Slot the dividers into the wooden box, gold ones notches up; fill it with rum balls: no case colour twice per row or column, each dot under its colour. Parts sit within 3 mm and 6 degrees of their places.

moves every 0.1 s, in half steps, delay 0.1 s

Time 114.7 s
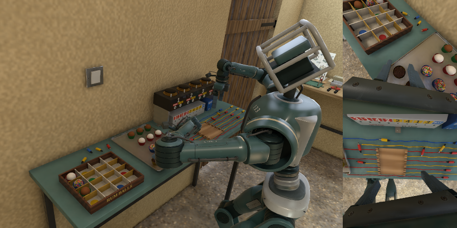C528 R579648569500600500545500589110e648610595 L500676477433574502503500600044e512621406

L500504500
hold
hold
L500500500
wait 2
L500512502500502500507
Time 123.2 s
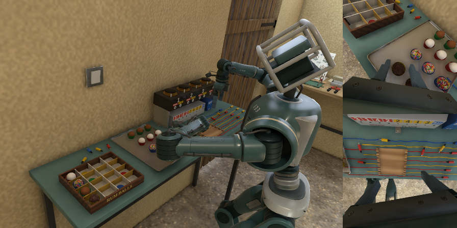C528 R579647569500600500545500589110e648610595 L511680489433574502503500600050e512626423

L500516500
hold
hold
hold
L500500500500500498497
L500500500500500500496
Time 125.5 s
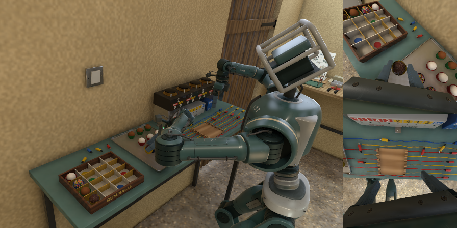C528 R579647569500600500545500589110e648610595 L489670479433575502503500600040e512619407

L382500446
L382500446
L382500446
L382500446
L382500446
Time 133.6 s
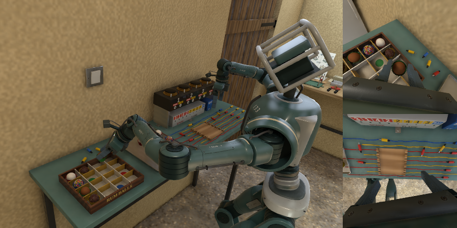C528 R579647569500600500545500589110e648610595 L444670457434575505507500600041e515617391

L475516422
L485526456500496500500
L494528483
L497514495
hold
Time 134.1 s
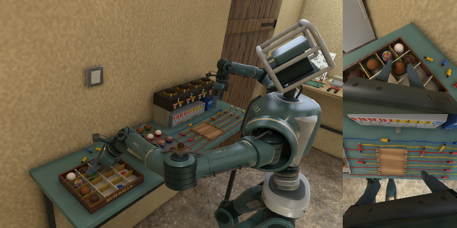C528 R579647569500600500545500589110e648610595 L440675442433575502503500600041e519617382

hold
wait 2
L500516502
L500530502500500502500
L500534502
L500528502
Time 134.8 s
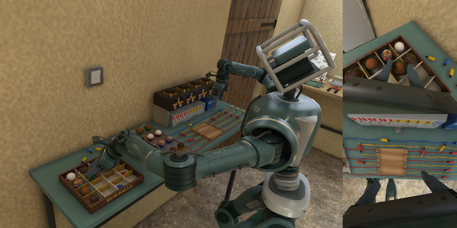C528 R579647569500600500545500589110e648610595 L440678442433574502503500600041e519619382

L502518501
hold
hold
hold
hold
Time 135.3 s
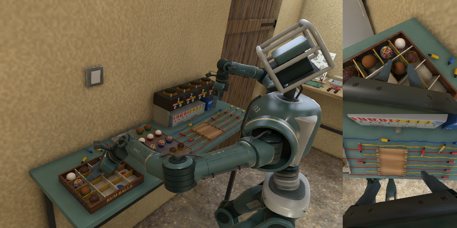C528 R579647569500600500545500589110e648610595 L440682443433574502503500600041e519620383

L500498500500500500510
L500498500500500500503
L500490498
L500474498
L514462517
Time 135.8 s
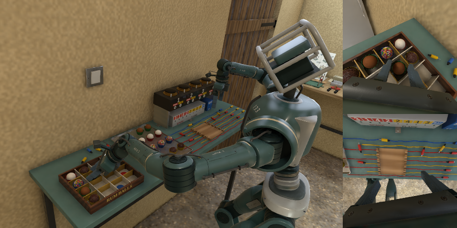C528 R579647569500600500545500589110e648610596 L440681442433574502503500600044e519620382

L541462544
L566474569
L581486588
L589498596e478496555
L593502597e478500563
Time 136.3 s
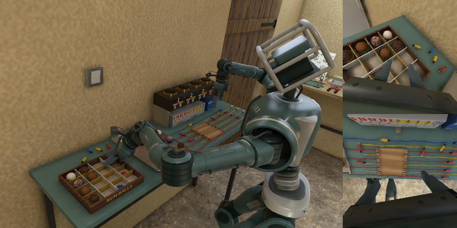C528 R579647569500600500545500589110e648610595 L455674459433574502503500600044e517618386

L593500597e479506575
L593502597e481510585
L592502599e485510592
L592500599e491510599
L588500592e498508601
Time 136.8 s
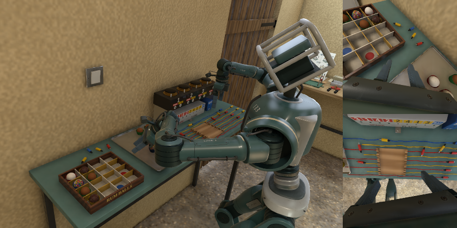C528 R579647569500600500545500589110e648610595 L480674485433574502503500600044e512619407

L580502584500500498500
L560508564
L536518539
L517520519
L506512507
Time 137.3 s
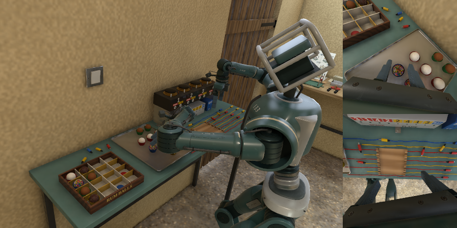C528 R579647569500600500545500589110e648610595 L496676502433574502503500600044e513622429

hold
hold
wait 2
L500512498498500500507
L500526498
L500532498
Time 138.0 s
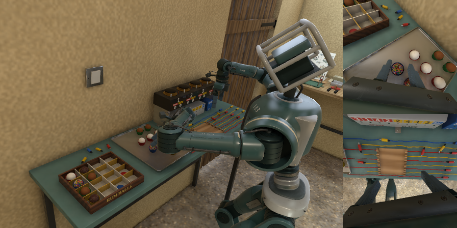C528 R579647569500600500545500589110e648610595 L496678502433574502503500600048e513624430

L498526499
L500516498
L500508500
hold
hold
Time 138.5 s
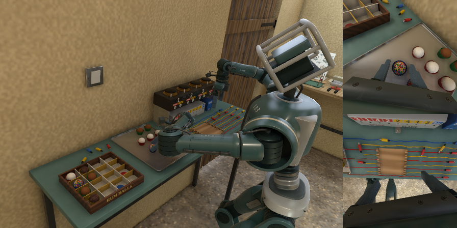C528 R579647569500600500545500589110e648610595 L496684502433574502503501600051e514627430

L500498500500500500497
L500498500500500500496
hold
L500500500500500500497
hold
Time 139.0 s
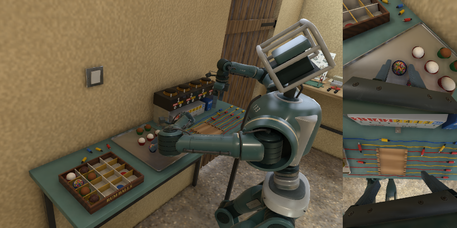C528 R579647569500600500545500589110e648610595 L496683502433574502503501600044e514627430

L500500500500500500497
hold
L500500500500500500497
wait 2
L500498500500500500496
L500484500500500500509
L498466499
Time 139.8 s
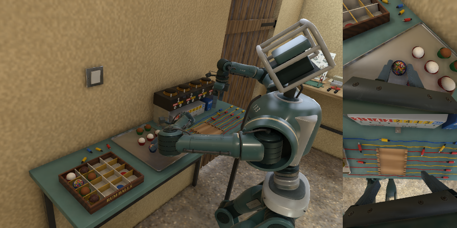C528 R579647569500600500545500589110e648610595 L496683502433574502503501600040e514627430

L490448484
L478438466
L458452438
L440474412
L431490399
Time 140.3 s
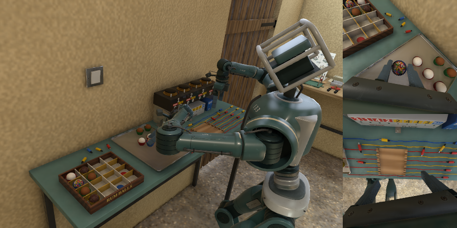C528 R579647569500600500545500589110e648610595 L491671495433574502503500600040e512620421

L428496398
L430500397e518486393
L430500397e524486402
L430500397e531492404
L428500398e534492412
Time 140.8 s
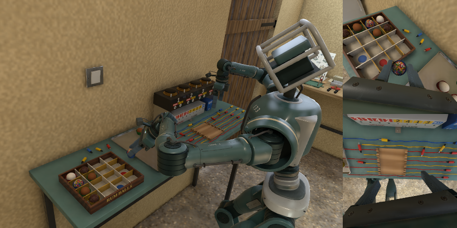C528 R579647569500600500545500589110e648610595 L472670467433574502503501600040e515617392

L430500397
L431500401
L440506412
L449512426
L468520452
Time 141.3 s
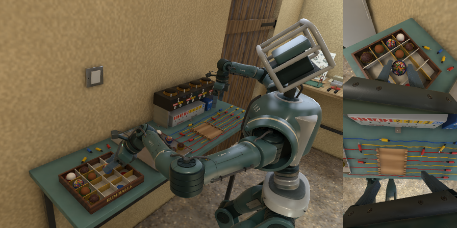C528 R579647569500600500545500589110e648610595 L454671441433575502503501600040e524616374

L484526477
L494520493
hold
hold
hold
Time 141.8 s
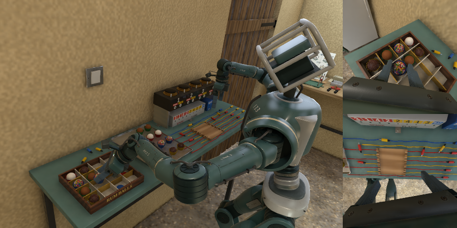C528 R579647569500600500545500589110e648610595 L450675434433574501503501600040e526617371

hold
L500514500502500501500
L500530502
L500536500
L498528500
L500518500
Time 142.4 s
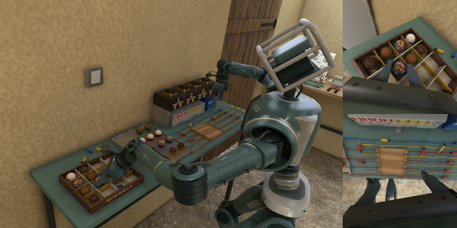C528 R579647569500600500545500589110e648610595 L450681434433574502503500600040e525619372

hold
hold
hold
hold
hold
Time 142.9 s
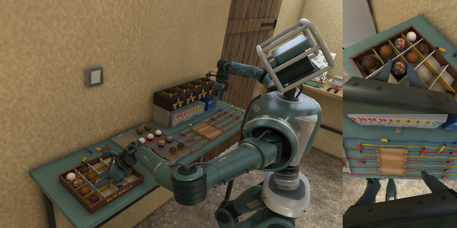C528 R579647569500600500545500589110e648610595 L450682434433574502503500600040e525620372

L500500500500500500510
L500500500500500500503
L500490500
L500476498
L506464517
L519460545
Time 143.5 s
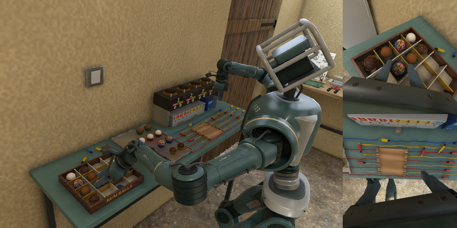C528 R579647569500600500545500589110e648610595 L450680434433574502503500600043e525619371

L530470575e473488541
L538486598
L545498611
L548502616
L546500616
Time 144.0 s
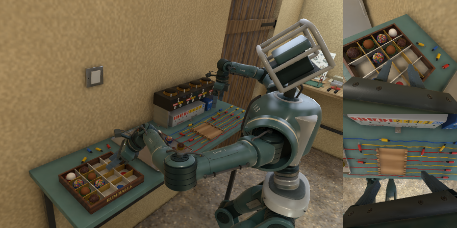C528 R579647569500600500545500589110e648610595 L458674455433574502503500600043e518618384

L546500616500500498500
L546502616e478500606
L546502616e486500612
L546500614
L548500614
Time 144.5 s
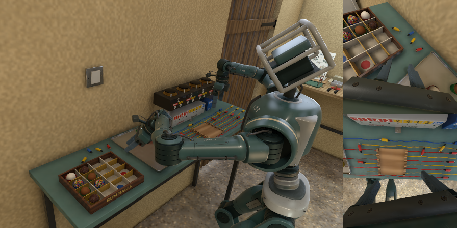C528 R579647569500600500545500589110e648610595 L470674486433574502503500600043e511619411

L544500607
L539502595
L530510573
L517520543
L506520517500500500500
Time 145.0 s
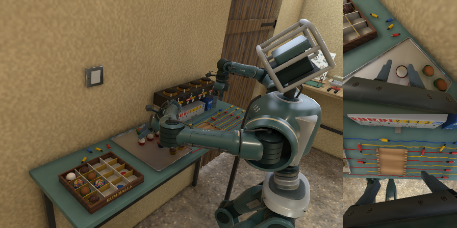C528 R579647569500600500545500589110e648610595 L481675513433574502503500600043e515622437

L501510504
hold
L500500500
hold
hold
L498512500500500500507
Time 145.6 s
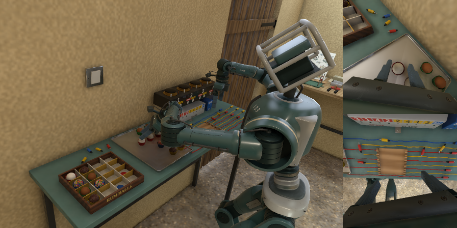C528 R579647569500600500545500589110e648610595 L482677515433574502503500600043e516623440

L496524501
L496530501
L498526499
L500518498
hold
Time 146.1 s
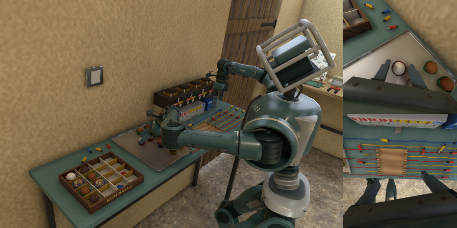C528 R579647569500600500545500589110e648610595 L481683515433574502503500600050e516626440

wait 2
L500500500500500500497
L500500500500500500496
hold
L500500500500500500497
hold
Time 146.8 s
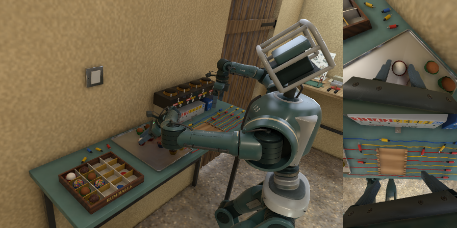C528 R579647569500600500545500589110e648610595 L481684515433574502503500600046e516627440

L500500500500500500497
hold
L500500500500500500497
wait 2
L500490500500500500496
L500472500500500500509
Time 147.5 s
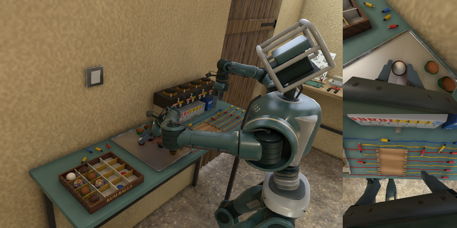C528 R579647569500600500545500589110e648610595 L481684515433574502503500600040e516627440

L497452486
L491438463
L481442430
L473466395e479472394
L468486374e486482374
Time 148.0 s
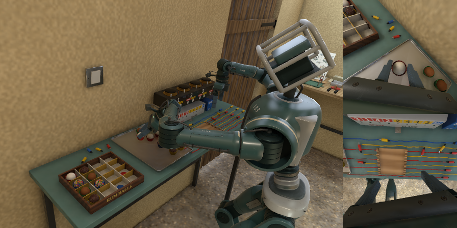C528 R579647569500600500545500589110e648610595 L479672507433574502503500600040e513621431

L466496368500500500500e497490369
L469500370e509494374
L469502370e520492378
L467500370e532490375
L466500368e542494383
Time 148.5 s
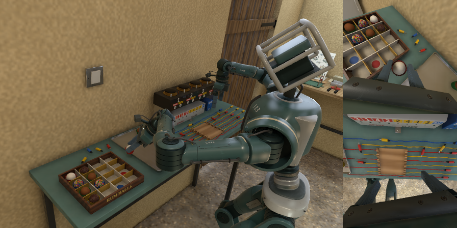C528 R579647569500600500545500589110e648610595 L471670473433574502503500600040e514617397

L467500370e551494387
L469500370e558494398
L470502376e561496409
L471506388e557496427
L478516417
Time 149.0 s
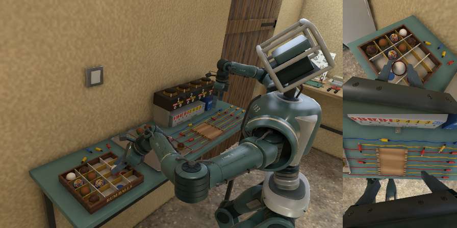C528 R579647569500600500545500589110e648610595 L462670438434575502503500600040e528616368

L488526451
L495526479
L499514494
L500504500
hold
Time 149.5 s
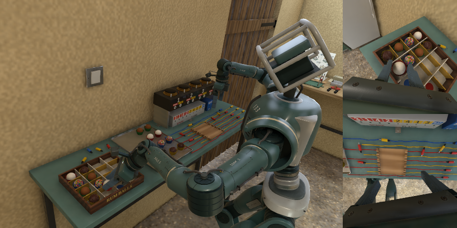C528 R579647569500600500545500589110e648610595 L459675425434575502503500600040e534616361

hold
hold
L499514502500500502500
L499528502
L499534502
L500530500
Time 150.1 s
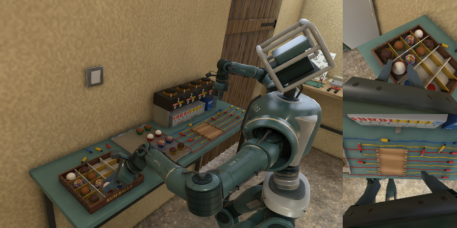C528 R579647569500600500545500589110e648610595 L459679426433574502503500600040e533617362

L500518500
hold
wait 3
L500500500500500500510
L500500500500500500503
L500490500
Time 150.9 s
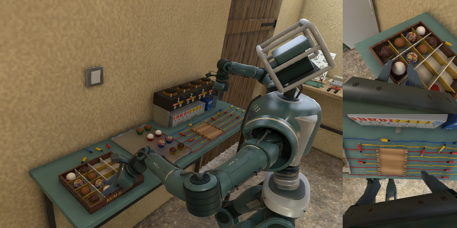C528 R579647569500600500545500589110e648610595 L459682426433574502503500600041e532618363

L502472500
L503458520499500502500
L510458559499504502497
L516472601498508500500
L520488625500510498497
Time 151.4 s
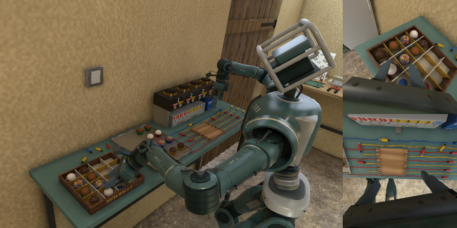C528 R579647569500600500545500589110e648610595 L460675431432574503504500600046e531617365

L520498635500512498500e440500593
L522502637500512500500
L520500637500512500500
L522502637500512500500
L522500637500512500500
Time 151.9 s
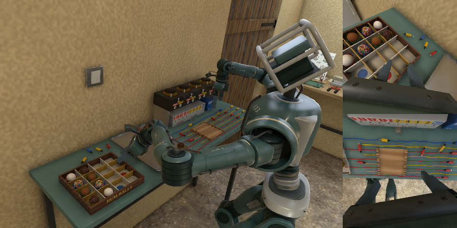C528 R579647569500600500545500589110e648610595 L465674467434574510515500599043e516618389

L523500638502512500500
L523500638502512500500
L522500637500512500500e499502617
L522500637500514500500e508498621
L522500637500514500500
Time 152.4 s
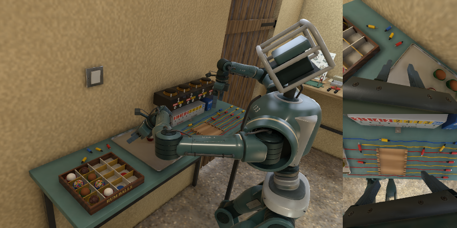C528 R579647569500600500545500589110e648610595 L471674504435574517525500597043e512620421

L521502631500512500500
L518502619502510500500
L514508591502508500500
L509518555500506500500
L502520526
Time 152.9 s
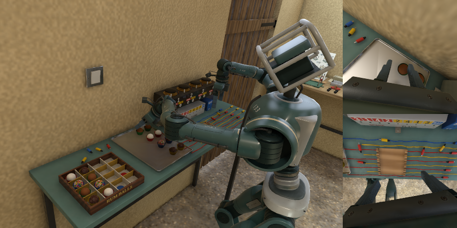C528 R579647569500600500545500589110e648610596 L476675536437574523535500594043e519622450

L498512509
hold
L500500498
hold
hold
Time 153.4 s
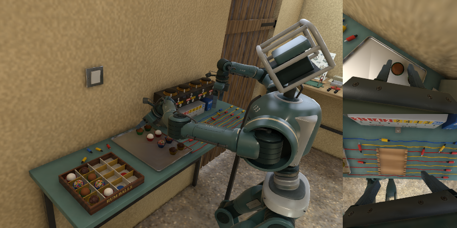C528 R579647569500600500545500589110e648610595 L477677540437574524536500593043e521624453

L498512499502500500507
L498524499
L498528499
L500524500
L500516500
